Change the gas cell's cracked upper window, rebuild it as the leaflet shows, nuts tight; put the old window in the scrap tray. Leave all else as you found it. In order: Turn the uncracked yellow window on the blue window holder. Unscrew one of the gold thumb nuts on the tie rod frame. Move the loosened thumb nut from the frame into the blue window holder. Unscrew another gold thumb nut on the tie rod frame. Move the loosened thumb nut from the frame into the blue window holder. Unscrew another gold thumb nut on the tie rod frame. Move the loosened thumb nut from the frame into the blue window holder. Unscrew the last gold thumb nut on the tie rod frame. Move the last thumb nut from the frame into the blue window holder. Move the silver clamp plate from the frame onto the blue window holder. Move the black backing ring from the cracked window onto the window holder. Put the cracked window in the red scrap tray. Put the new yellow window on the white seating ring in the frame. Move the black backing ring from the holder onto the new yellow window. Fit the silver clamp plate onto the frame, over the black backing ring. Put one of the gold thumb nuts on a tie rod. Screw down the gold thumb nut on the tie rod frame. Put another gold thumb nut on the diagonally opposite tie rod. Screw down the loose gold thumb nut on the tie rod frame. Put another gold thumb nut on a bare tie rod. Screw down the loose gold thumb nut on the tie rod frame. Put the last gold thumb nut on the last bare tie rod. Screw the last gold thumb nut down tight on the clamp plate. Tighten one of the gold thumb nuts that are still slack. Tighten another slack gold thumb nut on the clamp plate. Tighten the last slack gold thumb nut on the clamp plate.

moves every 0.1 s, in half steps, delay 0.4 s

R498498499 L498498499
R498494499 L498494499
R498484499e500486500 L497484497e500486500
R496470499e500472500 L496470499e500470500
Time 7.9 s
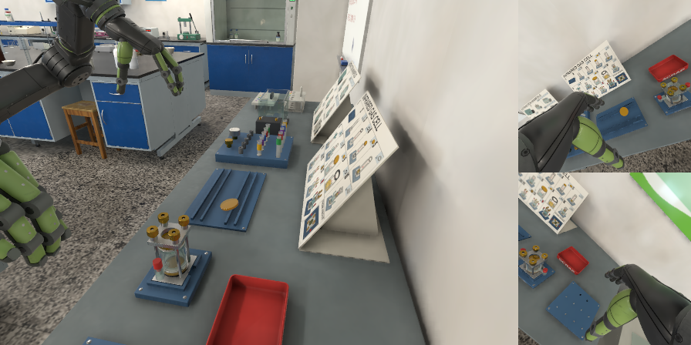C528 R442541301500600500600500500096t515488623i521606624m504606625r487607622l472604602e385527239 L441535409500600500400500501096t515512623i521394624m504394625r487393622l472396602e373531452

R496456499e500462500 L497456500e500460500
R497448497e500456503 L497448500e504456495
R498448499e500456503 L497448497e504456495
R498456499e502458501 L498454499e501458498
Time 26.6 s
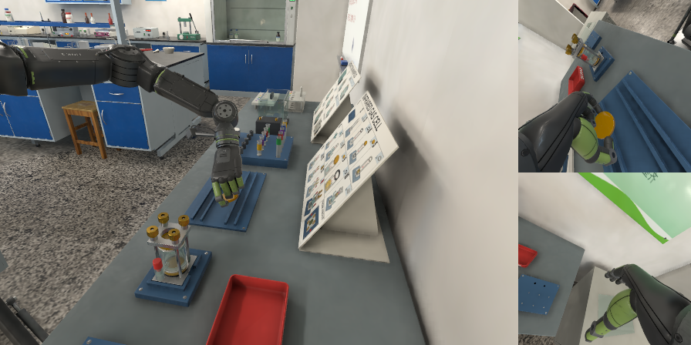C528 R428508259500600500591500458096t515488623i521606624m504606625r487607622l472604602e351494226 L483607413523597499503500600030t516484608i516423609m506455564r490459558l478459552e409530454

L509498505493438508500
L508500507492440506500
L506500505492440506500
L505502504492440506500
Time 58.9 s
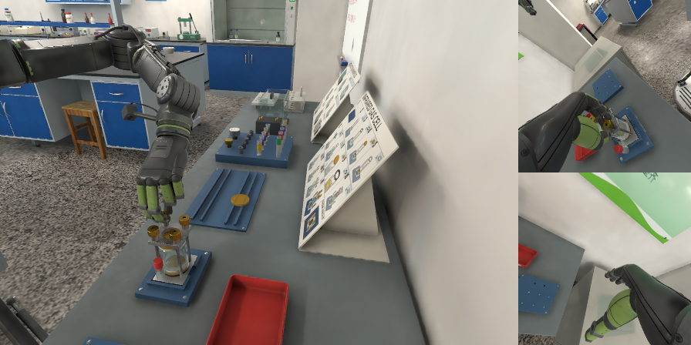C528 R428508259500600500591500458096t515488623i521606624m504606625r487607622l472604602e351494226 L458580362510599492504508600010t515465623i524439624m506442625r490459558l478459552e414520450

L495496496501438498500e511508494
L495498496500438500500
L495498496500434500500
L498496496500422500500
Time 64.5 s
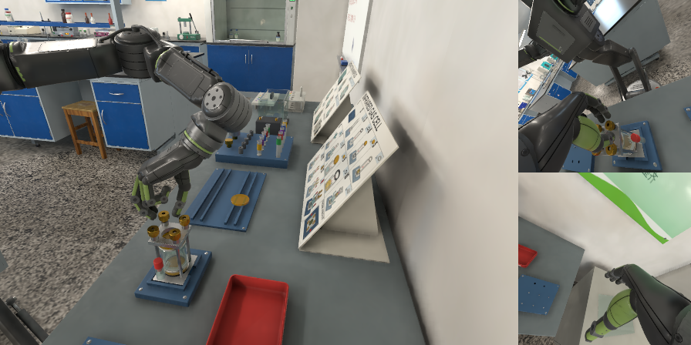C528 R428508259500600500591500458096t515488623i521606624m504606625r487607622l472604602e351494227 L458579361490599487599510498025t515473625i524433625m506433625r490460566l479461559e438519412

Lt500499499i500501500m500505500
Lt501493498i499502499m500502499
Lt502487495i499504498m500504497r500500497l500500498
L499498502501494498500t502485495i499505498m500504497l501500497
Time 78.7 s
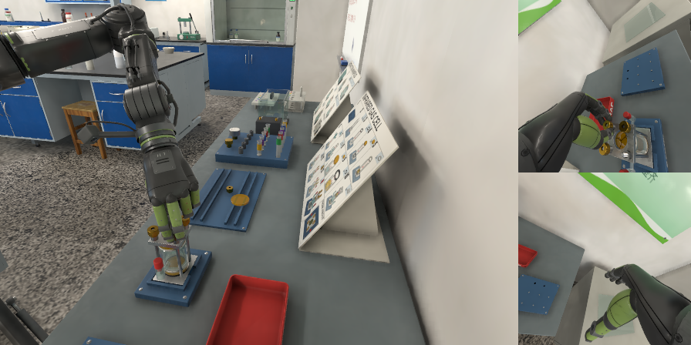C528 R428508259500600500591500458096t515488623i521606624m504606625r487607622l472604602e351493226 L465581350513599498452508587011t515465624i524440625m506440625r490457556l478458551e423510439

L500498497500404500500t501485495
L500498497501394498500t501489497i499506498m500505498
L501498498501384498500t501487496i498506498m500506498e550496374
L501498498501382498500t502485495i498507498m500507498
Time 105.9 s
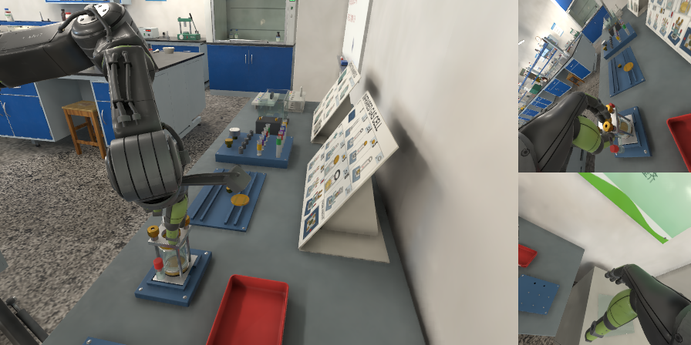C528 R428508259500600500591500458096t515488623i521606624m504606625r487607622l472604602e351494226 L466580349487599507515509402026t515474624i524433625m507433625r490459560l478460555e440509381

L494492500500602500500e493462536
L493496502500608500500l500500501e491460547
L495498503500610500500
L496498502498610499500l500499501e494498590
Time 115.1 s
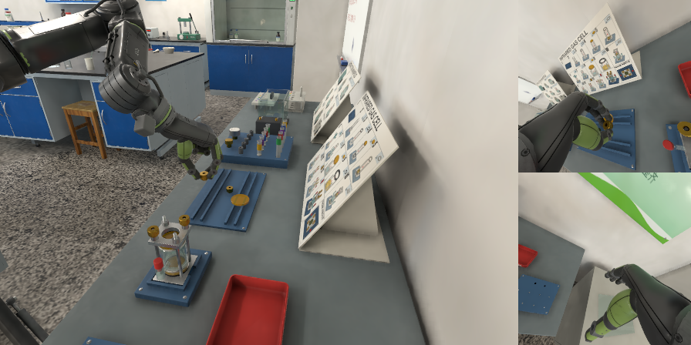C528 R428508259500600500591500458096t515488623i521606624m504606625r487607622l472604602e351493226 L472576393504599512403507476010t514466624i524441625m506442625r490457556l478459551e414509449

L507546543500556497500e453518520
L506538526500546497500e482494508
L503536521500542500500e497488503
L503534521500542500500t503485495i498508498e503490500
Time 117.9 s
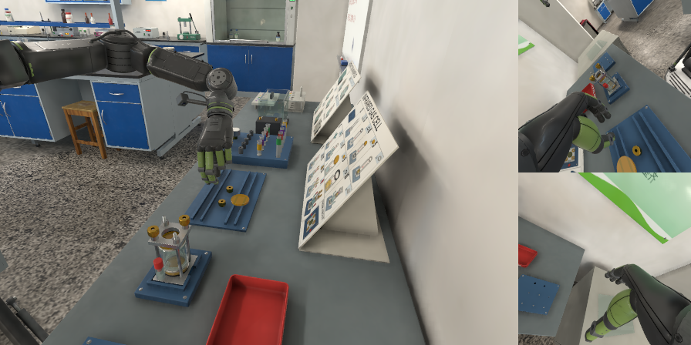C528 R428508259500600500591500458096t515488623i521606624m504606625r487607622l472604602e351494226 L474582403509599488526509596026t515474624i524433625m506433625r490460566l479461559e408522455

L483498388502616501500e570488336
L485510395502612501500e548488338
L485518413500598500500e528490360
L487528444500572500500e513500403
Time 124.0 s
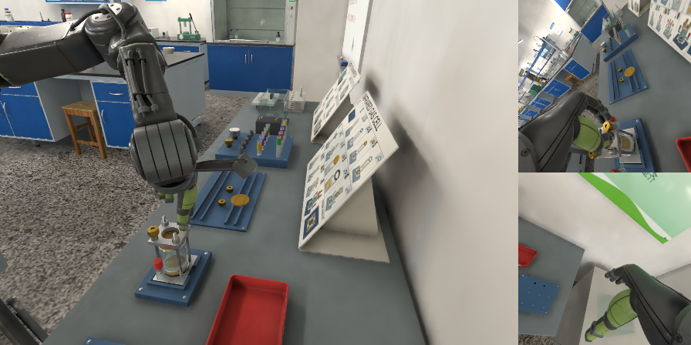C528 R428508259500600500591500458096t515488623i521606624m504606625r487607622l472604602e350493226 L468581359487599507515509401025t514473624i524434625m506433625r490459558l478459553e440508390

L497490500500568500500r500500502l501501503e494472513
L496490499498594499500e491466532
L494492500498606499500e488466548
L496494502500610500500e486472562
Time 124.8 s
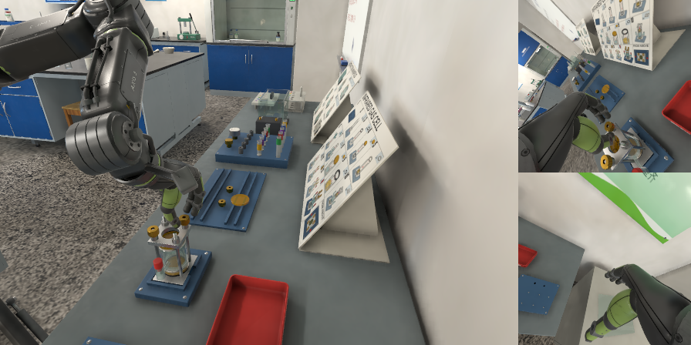C528 R428508259500600500591500458096t515488623i521606624m504606625r487607622l472604602e350494226 L467579359496599513439508421025t515473624i524433625m506433625r490460566l479461559e437499401

L498496506498604499500
L498498506498600499500
L497498503498590499500
L500498503498576499500
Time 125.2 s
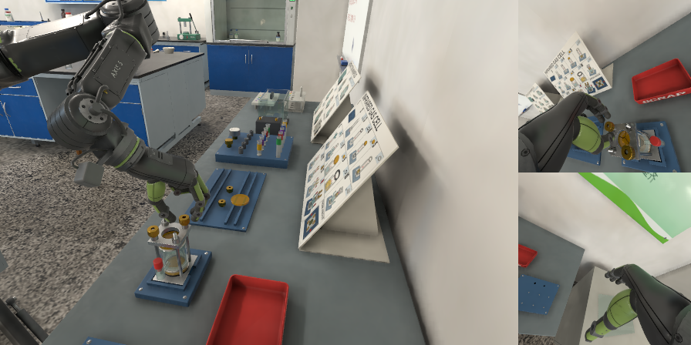C528 R428508259500600500591500458096t515488623i521606624m504606625r487607622l472604602e351493226 L467579359506599512401507492025t515473624i524433625m506433625r490460566l479461559e431508427

L500498503499564502500
L502498504499560502500
L503498503499558502500
L502498501497554500500
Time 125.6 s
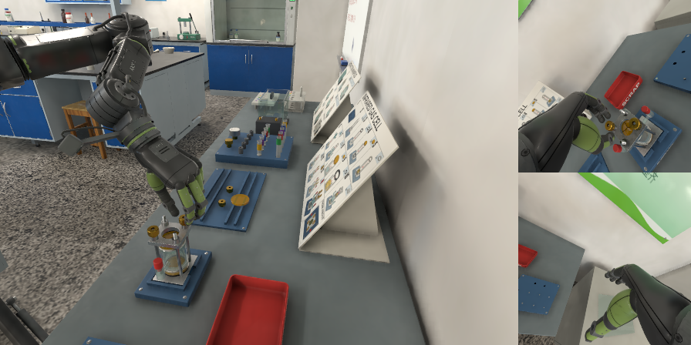C528 R428508259500600500591500458096t515488623i521606624m504606625r487607622l472604602e351494226 L467579360513599505420508560025t515473624i524433625m506433625r490460566l479461559e419514445

L500496500498554499500e504518498
L499496502500554500500e508532497
L499500502500562500500
L499500502500572500500e528528474
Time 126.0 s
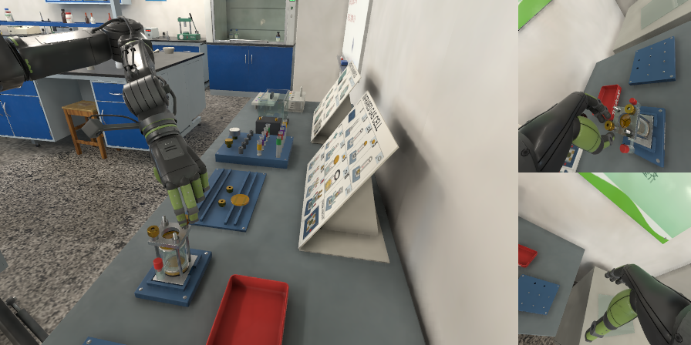C528 R428508259500600500591500458096t515488623i521606624m504606625r487607622l472604602e351494226 L467579360513599498454508589025t515473624i524433625m506433625r490460566l479461559e417515447

L498496499498578499500
L498498499497588500500
L501496498498602499500
L500498497500610500500e565506397
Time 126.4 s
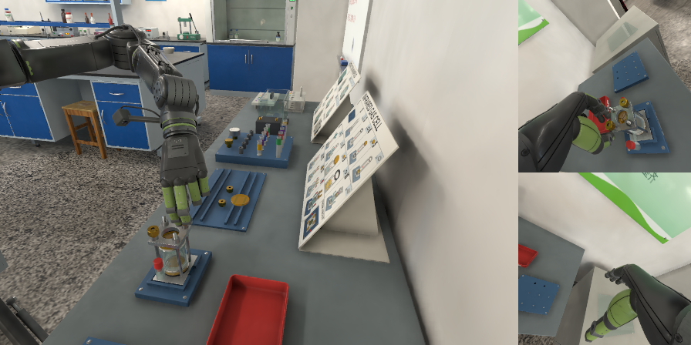C528 R428508259500600500591500458096t515488623i521606624m504606625r487607622l472604602e351493226 L468580360511599493490508599025t515473624i524433625m506433625r490460566l479461559e418520446

L500498497500612500500
L500500497501610498500
L500502497503610497500e539498378
L500502497504604498500
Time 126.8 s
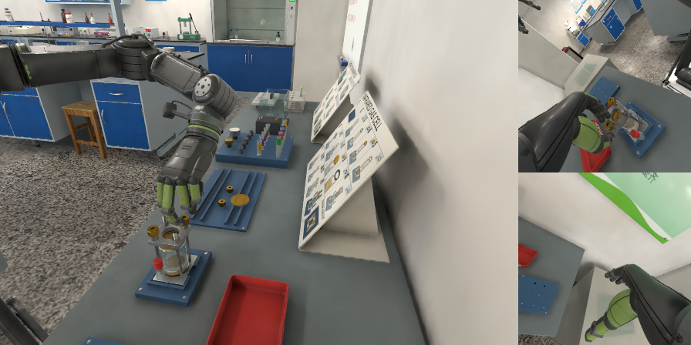C528 R428508259500600500591500458096t515488623i521606624m504606625r487607622l472604602e351493226 L468579360503599485562510578025t515473624i524433625m506433625r490460566l479461559e431524429

Re502500501 L500502497504596498500e517482401
L498504499503582497500t500496500i500505500m500505500e509468423
L499498502503556497500e505466446
L497498503503532500500i500505500m500505500
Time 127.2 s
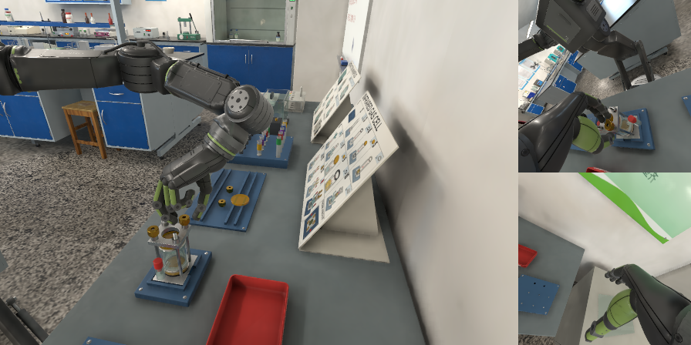C528 R428508259500600500591500458096t515488623i521606624m504606625r487607622l472604602e350493226 L468580359493599486598510517025t515473624i524433625m506433625r490460566l479461559e439525411

L499498502501514498500t500497500i500505500m500505500
Lt500497500i500505500m500505500
Li500501500m500501500
Lt501500500i500502499m500502499
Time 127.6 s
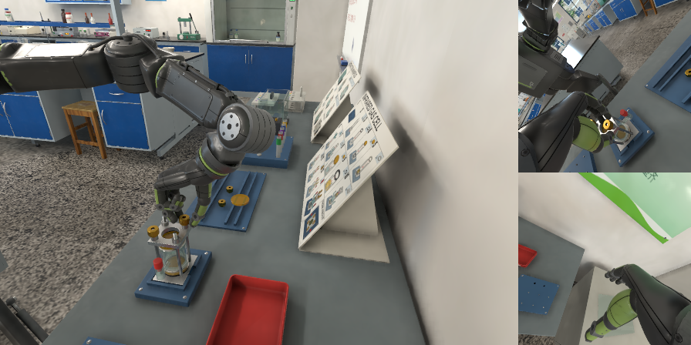C528 R428508259500600500591500458096t515488623i521606624m504606625r487607622l472604602e350493226 L468581359486599493590509457018t515470624i524437625m506437625r490460566l479461559e441519395

Lt501493498i499505498m500505498r500500499l500500499
Lt501487496i498509497m499508496r500500497l500500497
Lt501484495i498510497m499509496l501500497
Lr500500497
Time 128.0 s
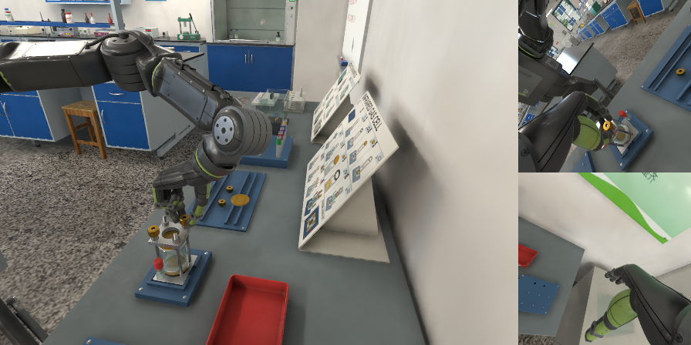C528 R428508259500600500591500458096t515488623i521606624m504606625r487607622l472604602e350493226 L468580359487599494588509454014t515468624i524439626m506440626r490460566l479461559e441519394

Lr500500497l501499498
L499498502500486500500l500500498
L497498503500462500500r500500497l500500498e501502514
L496498505500432500500r500500497l500500498
L496498505500404500500
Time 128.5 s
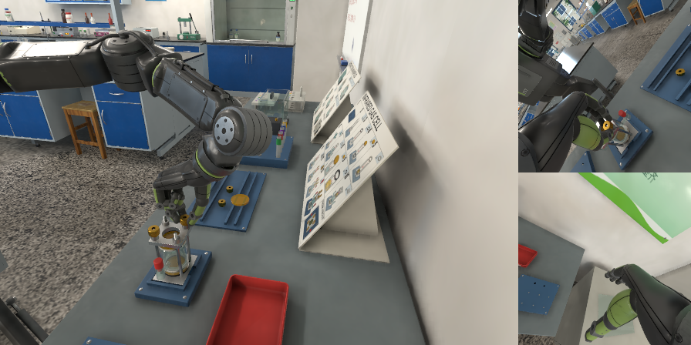C528 R428508259500600500591500458096t515488623i521606624m504606625r487607622l472604602e350493226 L468581359487599494588509454011t515467624i524441625m506442625r490460562l479461556e441519394

L496498505500388500500t503485495r500499498l500499498e483502599
L496498505500382500500
L496498505500382500500e458492619
L495498503498382499500r499499499l500499499
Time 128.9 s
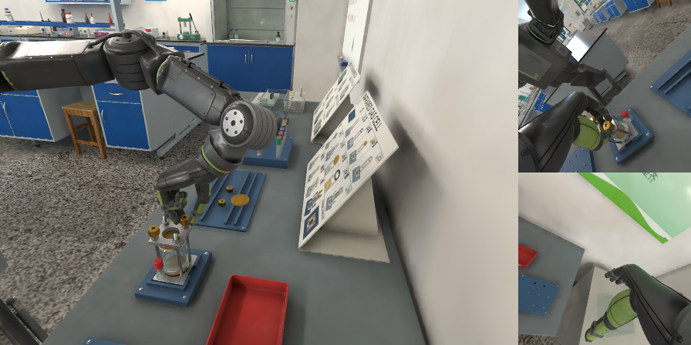C528 R428508259500600500591500458096t515488623i521606624m504606625r487607622l472604602e350493226 L468581359490599490599509490010t514467624i524441625m506441625r490460559l479461553e440520404

L493496502498388499500e441492605
L496496502498396499500
L497498500498406499500r500499499l500499499
L497498500498422499500e463490542
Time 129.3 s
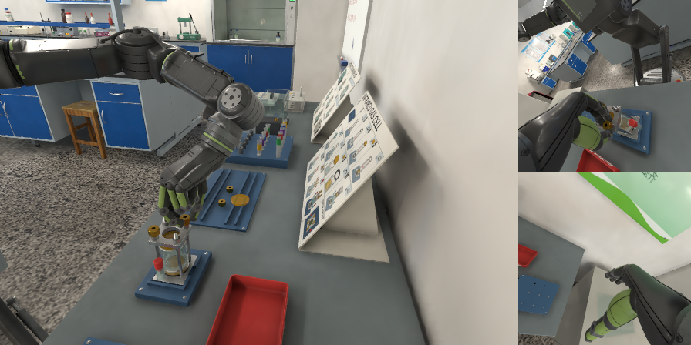C528 R428508259500600500591500458096t515488623i521606624m504606625r487607622l472604602e350493226 L468581360501599487572509569010t514466624i524441625m506441625r490459557l479460552e431518430

L497498500498438499500
L497498500500446500500
L496498499500448500500
L496498499500448500500e493498505
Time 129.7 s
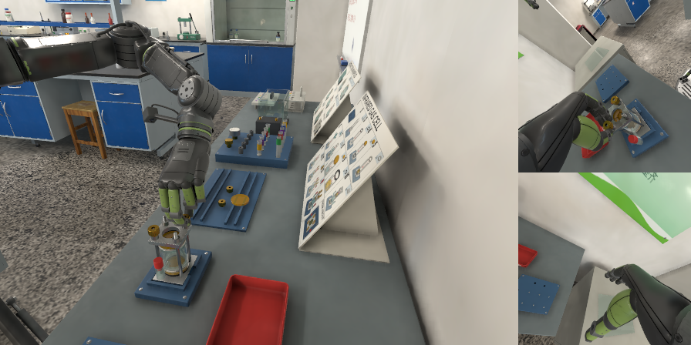C528 R428508259500600500591500458096t515488623i521606624m504606625r487607622l472604602e350493226 L468581360510599491506508600010t514466624i524441625m506441625r490458556l478458551e420516444

L496498499500448500500e497512503
L497498500501448498500e503522500
L498496499501446498500
L498498499500442500500
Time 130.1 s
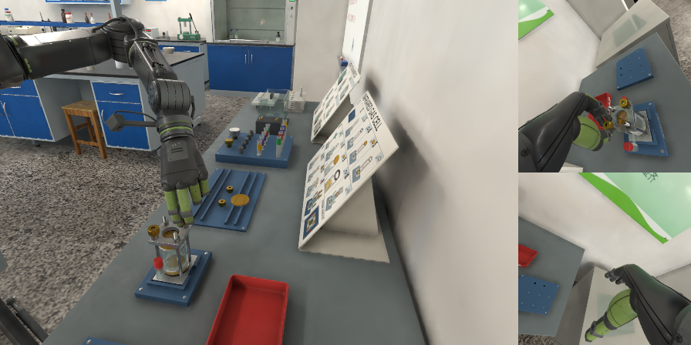C528 R428508259500600500591500458096t515488623i521606624m504606625r487607622l472604602e350493226 L467581360512599496465508593010t514466624i524441626m506442625r490458556l478458551e417514447

L498498499500430500500
L500496497501418498500
L498498496501408498500
L500498497500396500500
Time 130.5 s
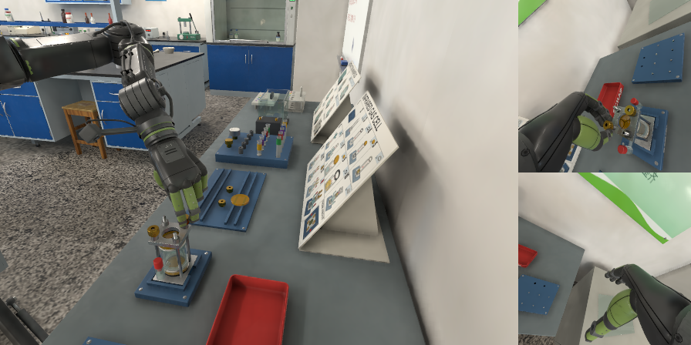C528 R428508259500600500591500458096t515488623i521606624m504606625r487607622l472604602e350493226 L467581360513599502432507573010t514466624i524441626m505442625r490458556l478458551e419517446

L503498497500386500500e563488378
L503498497501382498500
L501498498503382500500e540486381
L500500500503382503500e524460381
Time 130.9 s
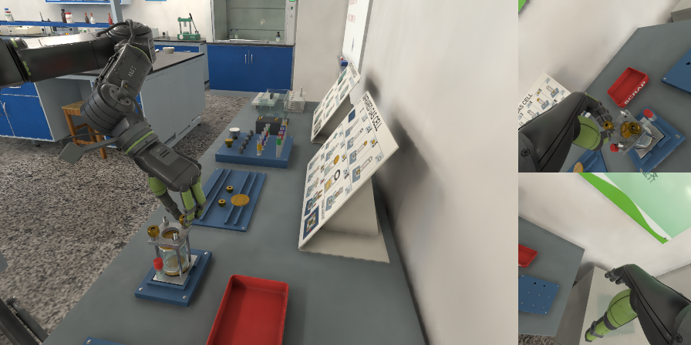C528 R428508259500600500591500458096t515488623i521606624m504606625r487607622l472604602e350493226 L467581360509599509402508517010t514466624i524441625m505442625r490458556l478458551e430516431

L502498501502382501500e512458394
L502496501502382501500t505484495i498509497m500506498r500499500e505476412
L500498503502392501500e502490430
L500498503500414500500e499494452
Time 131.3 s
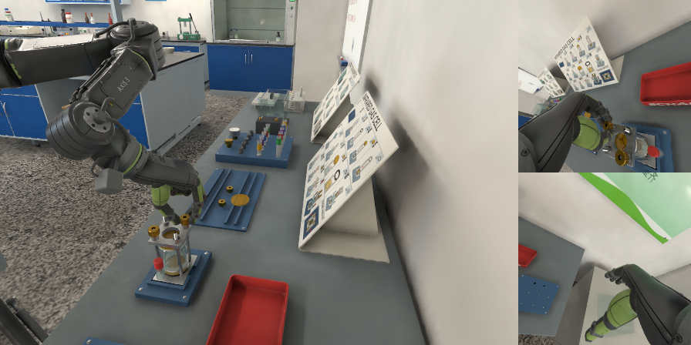C528 R428508259500600500591500458096t515488623i521606624m504606625r487607622l472604602e350493226 L468581359501599513417508444010t514467624i524442625m505442625r490458556l478458551e438514412

L500498503499442502500t502491497i499505498m500504498
L500498503499470502500t500499500i500501500m500501500
Lt500502500i500498500m500498500r500501500
Lt500504500i500496500m500496500
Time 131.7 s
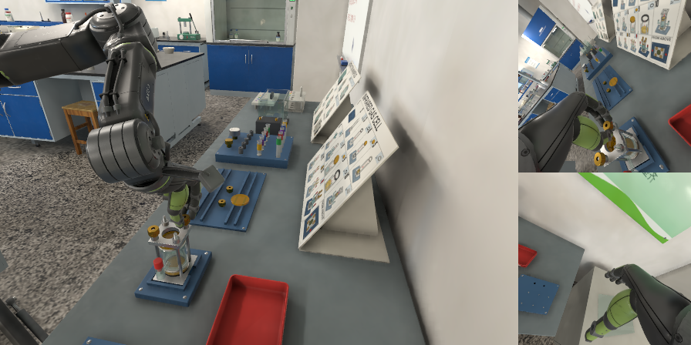C528 R428508259500600500591500458096t515488623i521606624m504606625r487607622l472604602e350493226 L467581359489599510495509401010t514467624i524442625m505442626r490457556l478458551e440508391

Lt501506500i500492500m500492499r500501502l500501501
Lt502506500m500492499r500503503l500501503
Lt501502500m501496500r500501506l501502506
Lt501500500r500501504l501501504
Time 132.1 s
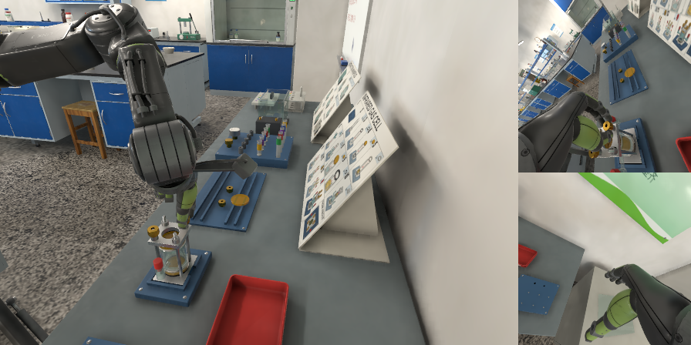C528 R428508259500600500591500458096t515488623i521606624m504606625r487607622l472604602e350493226 L468580359487599507514509401013t513468624i524441626m505441626r490457556l478458551e440509390

Lr500500503
L497496500498510499500r500500502l500500502
L497494500498532499500i499500500r500500502
L496492499500558500500r500500502
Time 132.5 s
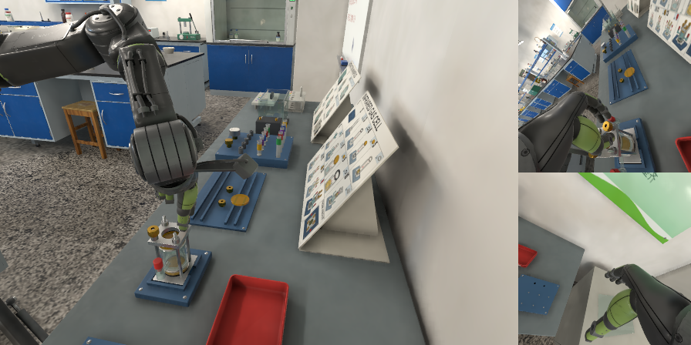C528 R428508259500600500591500458096t515488623i521606624m504606625r487607622l472604602e350493226 L468581359487599507514509401026t514474624i524433626m506433625r490460561l478460555e440509390

L496490499500586500500r500500502l500500502e492468525
L494492500500604500500r500500502e489462541
L493494502500610500500e487468558
L495498503500610500500l501501501
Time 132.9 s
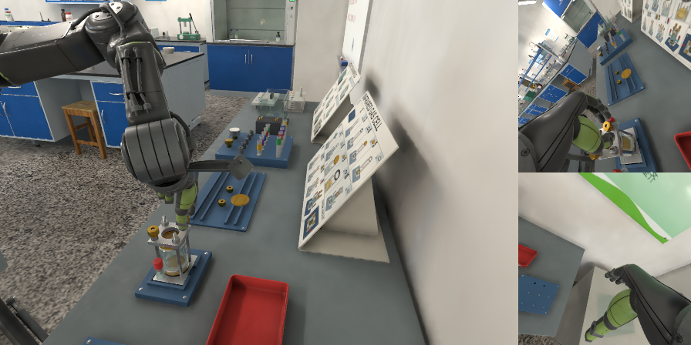C528 R428508259500600500591500458096t515488623i521606624m504606625r487607622l472604602e350493226 L468580359489599509498508400026t515473624i524433626m506433625r490460564l478460557e440506392

L496498502497610500500e485522606
L496498502497610500500e478548624
L496498505498610499500e463552632
L496498505498608499500
